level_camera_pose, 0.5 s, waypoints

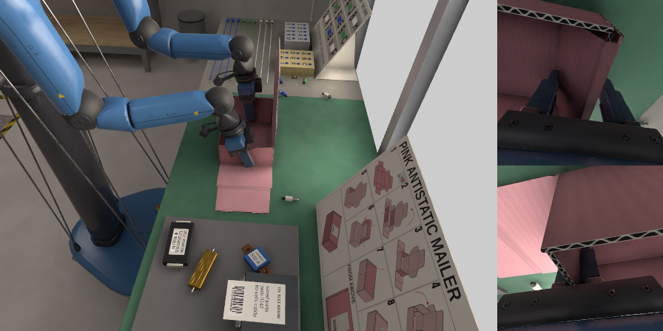R 11 712 700, 35 94 -2, 5 0 100, 7. L 18 696 925, 15 99 -2, 6 1 100, 58. Base. Camera 731, 1 72 69, 100 -1 0
R503678425535594498505500600007 L505674481515599498506501600058 B500500500

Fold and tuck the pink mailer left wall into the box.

R503682425534594497507500600004 L505677482513599499506500600058
